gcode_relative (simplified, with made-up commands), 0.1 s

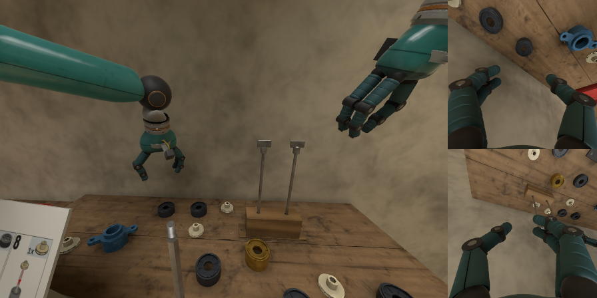R 498 -241 334, 36 14 -92, -37 93 0, 34, tips 0 -26 145, 12 25 147, -12 25 147. L 611 215 178, 32 18 -93, -63 77 -6, 76, tips 0 49 145, 12 -44 147, -12 -44 147. Base. Head 3 17. Camera 201 5 373, 96 5 -29, 5 -100 0

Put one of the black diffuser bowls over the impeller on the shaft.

T1 G91 G1 X0.0 Y0.0 Z0.0 A0.0 B0.0 C0.0 S35.0
T2 G91 G1 X7.6 Y5.6 Z-20.3 A0.0 B-0.1 C4.6 S71.2
T2 M100 (index) 0.0 -1.0 0.0
T2 M100 (middle) 0.0 -1.0 0.0
